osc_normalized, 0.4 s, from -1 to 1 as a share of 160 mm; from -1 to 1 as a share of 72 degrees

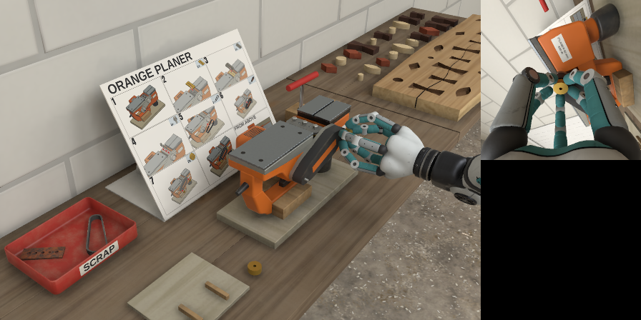R 648 -471 154, 100 -1 0, 1 99 -14, 26, tips 0 -22 145, 20 -6 145, 12 16 146, -14 17 146, -21 -7 146. Base. Camera 237 390 698, 53 -65 -54, -78 -63 0

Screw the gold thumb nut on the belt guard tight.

[-0.002, 0.003, 0.001, -0.626, 0.006, 0.002, 0.64, 0.000, 0.000, 0.008, 0.010, -0.001, 0.007, 0.006, 0.012, 0.004, -0.003, 0.007, 0.001, -0.004, 0.001, 0.008, 0.000, 0.000, 0.000]
